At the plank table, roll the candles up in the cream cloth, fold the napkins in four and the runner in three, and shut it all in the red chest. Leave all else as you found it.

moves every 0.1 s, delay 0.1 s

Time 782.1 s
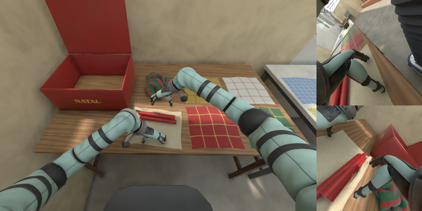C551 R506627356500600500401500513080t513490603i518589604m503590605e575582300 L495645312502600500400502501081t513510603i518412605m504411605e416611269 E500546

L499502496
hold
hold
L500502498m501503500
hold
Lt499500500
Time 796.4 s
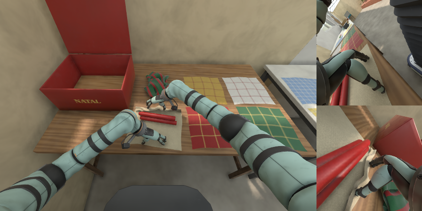C551 R499645364500599511401498516080t513494603i518589604m503590605e561587298 L495645312502600500400502501081t513510603i518412605m504410605e416611268 E500546

Rt502500501
Lm501502501
Lt499500500
hold
hold
Rt502500499
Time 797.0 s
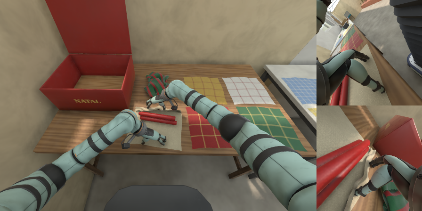C551 R499645364500599511401498516080t513494604i518589604m503590605e561587298 L495645312502600500400502501081t512511603i518412605m503410605e416611268 E500546

hold
Rt502500500 Lt500499500
Lm501502502
Rt501501501
Lt501500499
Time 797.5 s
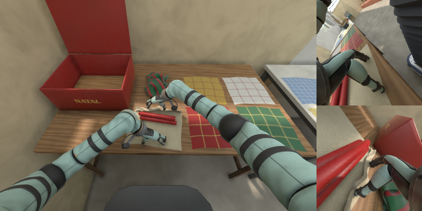C551 R499645364500599511401498516080t514494603i518589604m503590605e561587298 L495645312502600500400502501081t512510603i518412605m503410606e416611268 E500546

Lt501501500
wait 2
Lm502502500
hold
Rt501500499
hold
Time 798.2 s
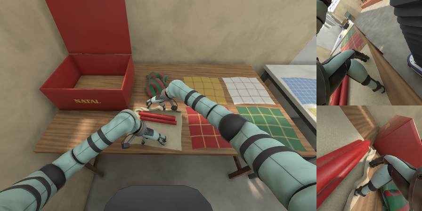C551 R499645364500599511401498516080t514494604i518589604m503590605e561587298 L495645312502600500400502501081t513511603i518412605m503410605e416611268 E500546

Rt500501500
R501499500501500500500
R501500502502500500500
R501500504503500500500 Lt499500500
R502499505503500500500
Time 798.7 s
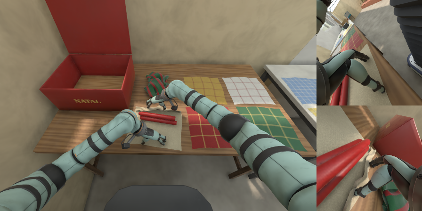C551 R499645365500599513401498516080t514493603i518589604m503590605e560587299 L495645312502600500400502501081t513511603i518412605m504410605e416611269 E500546

R502499506503500500500
R502499506t499501500
R502499505502500500500
R501499504503500500500 Lm501502501
Rt499501500
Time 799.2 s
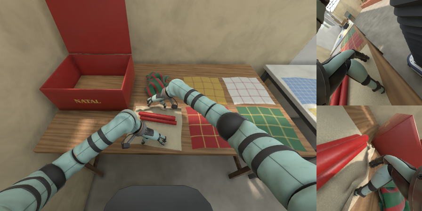C551 R500645369501599517401499516080t514494603i518589604m503590605e559586299 L495645312502600500400502501081t512511603i518412605m504410605e416611268 E500546

R500499500
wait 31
Rt500501500
Lm501502502
hold
hold
hold
hold
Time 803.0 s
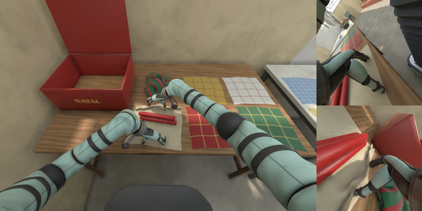C551 R499645369501598518401498516080t513494603i518589604m503590605e558586299 L495645312502600500400502501081t512511603i518412605m503410605e416611268 E500546

Lm501502500
Rt501501500
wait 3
Rt501500501
hold
hold
R501500500
R501500502501501501500
R502500504503502501500
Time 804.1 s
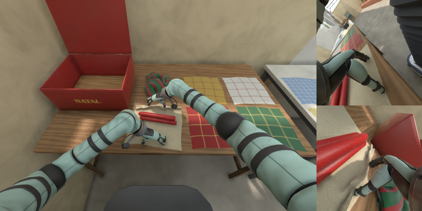C551 R499645370501598519401498517080t514493603i518589604m503590605e558586299 L495645312502600500400502501081t512511603i518412605m503410605e416611269 E500546

R502500505504502500500
R502500505504503500500
R502499505504503500500
R502499505504502500500t499502500
R501499505504502500500
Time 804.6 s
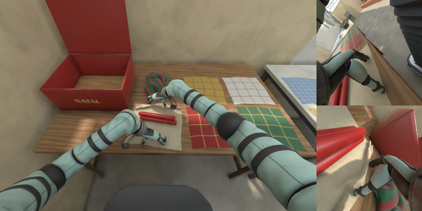C551 R500645374503597525402497521080t514493603i518589604m503590605e558586299 L495645312502600500400502501081t512511603i518412605m503410605e416611268 E500546

R501499505503502499500
R501498504503502500500
R501498502
R501499500501501500500
hold
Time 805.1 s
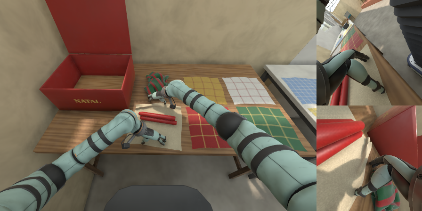C551 R500645376505596529403498524080t513494603i518589604m503590605e558586299 L495645312502600500400502501081t512511603i518412605m503410605e416611268 E500546

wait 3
R501498499
hold
hold
Rt499499500
hold
hold
Rt500498500
Rt500497500
hold
Rt500497500
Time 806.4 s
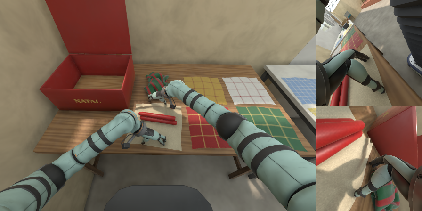C551 R500645376505596529403498524080t513491603i518589604m503590605e558586299 L495645312502600500400502501081t512511603i518412605m503410605e416611268 E500546

hold
Rt500499500
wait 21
Lm501502500
hold
hold
Lt501500500m501502501
hold
Lt501499500
R501493498 L500496499
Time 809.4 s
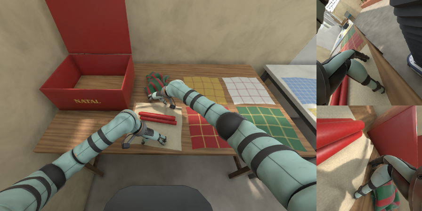C551 R500645376505596529403498524080t513489603i518589604m503590605e558586299 L495645311502600500400502501081t513511603i518412605m503410605e416611268 E500546

R502482496500501500500 L499486499
R504479495498505501500 L498480502500497501500m500500501
R506485495496510503500 L496481506500491501500m499499500
R506491496497510503500 L496487506500490500500
L498494502500495500500t499501500
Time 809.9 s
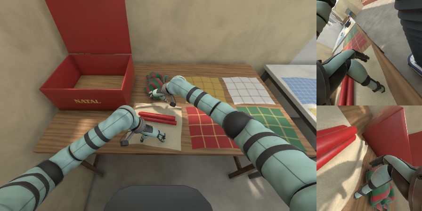C551 R502638374505597525406496534080t513489603i518589604m503590605e566586299 L494638313500600500400500492081t513510603i518412605m504411606e414609271 E500546

R501498498499501500500
Lm500499500
hold
R500498498500501501500t500502500i500495501m500497500 L500499500500499500500t500492502i500503501m500502500
R503497497498506501500t500508501i500488501m500492500 L498494504500494500500t500487502i500508501m500508500
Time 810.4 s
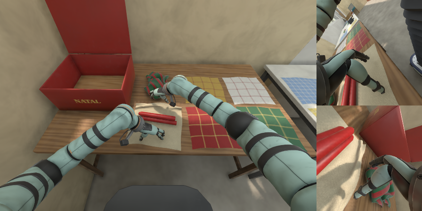C551 R503637374505597524407496537080t513489603i518589604m503590605e566586299 L494637314500600500401500490081t512511603i518412605m503410606e414609271 E500546

R507495496496511502500t500512501i500484501m500487500 L495489508500489499500t500484501i500512500m500512499
R509494496495514503500t500515501i500486500m500487500 L493488510500487499500t500488500m500511500
R509494495495514503500t500513500i500487500m500488500 L493489510500486500500t500490500m500511500e500501499
R510494495495514503500t500512500i500487500m500488500 L494490510500486501500t500489500i500506499m500512500
R510494496495514503500t500512500i500488500m500488500 L494490510500486501500t500486500i500511500m500512500
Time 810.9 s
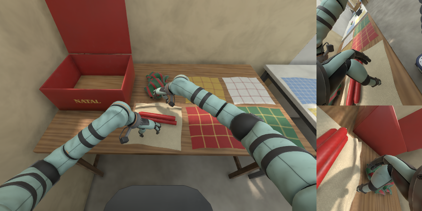C551 R507635372505599515418496557051t513506604i518568605m503573605e572587298 L490632319501600499405501468054t512492605i518425605m503426605e413608270 E500546

R510494496495514503500t500512500i500488500m500488500 L493489511501486501500t500488500i500513500m500512500
R509494495495514503500t500510500i500495500m500488500 L493489510501486500500t500490500i500512500m500512500
R509495495495514503500t500510500i500495500m500493500 L493490510500486500500t500497500i500512500m500511500
R510495496495514503500t500503500m500495500 L493491511500486501500t500497500i500504500m500506500
R509495496496514503500t500503500m500497500 L494493514500486501500t500497500i500505500m500504500
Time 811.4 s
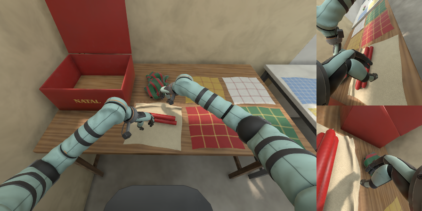C551 R512633370502600504437498578022t513521605i518555605m503557605e576588296 L486627325500600499418500443023t512479605i518443605m503444606e412607272 E500546

R509497496497515502500i500498500m500499500 L495495517500487500500t501496499i500501499m500501499
R510500497499515500500t501507498i499496499m500498499 L495497519501487500500t500499500i500501500m500501500
R510501498500515500500t500501500i499500500m500499500 L495498520501486500500t500498500i500501500m500501500e510502504
R509501498500515500500t500504499i500498499m500498500 L494499521500486500500t500495499i500504500m500502500e511501505
R509501498500515500500t500499501i500502501m500500501 L495499521500486500500t500499500i500499500m500501500
